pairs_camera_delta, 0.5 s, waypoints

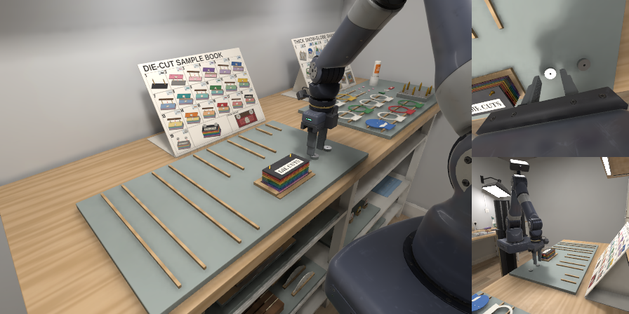R 231 -25 799, 2 87 50, 72 -36 60, 40. Base. Camera 428, -2 -87 -50

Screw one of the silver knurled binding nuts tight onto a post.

position x=+0 y=+15 z=+8 | base forward=+0 left=+0 turn_left=+0.0
